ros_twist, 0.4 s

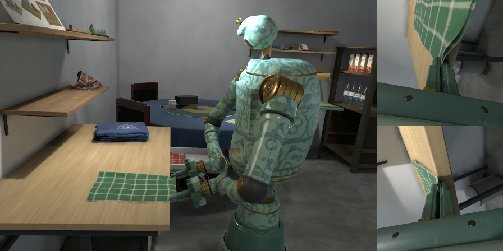R 389 -104 807, 93 0 -37, -37 1 -93, 3. L 386 106 808, 93 0 -36, -36 -1 -93, 3. Base. Camera 383 1146 1397, -4 -96 -26, -100 3 5

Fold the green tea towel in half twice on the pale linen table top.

right_twist: {linear: {x: 0.018, y: 0.000, z: 0.019}, angular: {x: 0.01, y: 0.05, z: 0.00}}
right_gripper: {position: 0.002}
left_twist: {linear: {x: 0.020, y: 0.000, z: 0.019}, angular: {x: 0.01, y: 0.05, z: 0.01}}
left_gripper: {position: 0.002}
cmd_vel: {linear: {x: 0.000, y: 0.000}, angular: {z: 0.000}}
